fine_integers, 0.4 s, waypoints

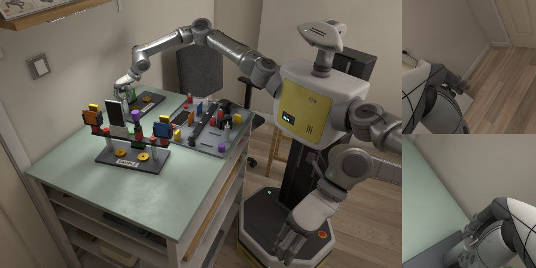R 554 -742 100, 0 0 -100, 79 -61 0, 17, tips 16 34 134, 26 67 135, 6 66 134, -11 44 67. L 603 338 234, 0 0 -100, -100 0 0, 104, tips 9 10 133, 25 -112 135, 6 -113 135, -11 -113 131. Base. Camera 1037 517 872, -49 -63 -61, -79 61 0
55387,-74179,10002,-28192,-13823,-43,1650,1582,3378,13379,2558,6701,13538,576,6595,13408,-1053,4376,6670,60318,33807,23353,-22215,22205,46,10370,877,993,13309,2488,-11241,13486,650,-11262,13530,-1132,-11320,13130,0,0,0

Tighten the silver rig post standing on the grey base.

55511,-74257,10033,-31294,-2375,8,242,1680,5005,12870,2383,5696,13283,641,5959,13194,-1053,4490,6183,60367,33857,23300,-22229,22222,26,10370,877,993,13308,2488,-11241,13486,650,-11262,13530,-1132,-11320,13130,-5,-4,-5
